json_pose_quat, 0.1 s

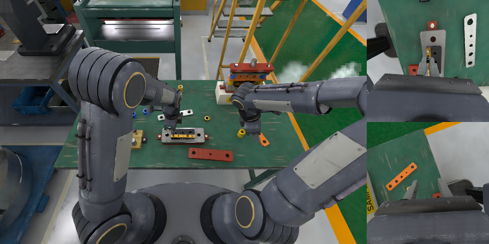R 361 -310 204, -13 -49 -86, -97 26 0, 52. L 429 49 127, 0 1 -100, 99 -17 -1, 8. Base. Head 0 56. Camera 44 -1 764, 56 0 -83, 0 -100 0
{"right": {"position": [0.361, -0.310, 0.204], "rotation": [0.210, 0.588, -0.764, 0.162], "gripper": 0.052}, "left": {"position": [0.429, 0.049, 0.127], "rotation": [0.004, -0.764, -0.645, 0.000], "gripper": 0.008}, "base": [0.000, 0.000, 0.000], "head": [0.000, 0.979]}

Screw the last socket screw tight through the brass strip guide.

{"right": {"position": [0.361, -0.310, 0.203]}, "left": {"position": [0.431, 0.026, 0.112], "rotation": [-0.002, -0.739, -0.674, 0.000], "gripper": 0.000}}
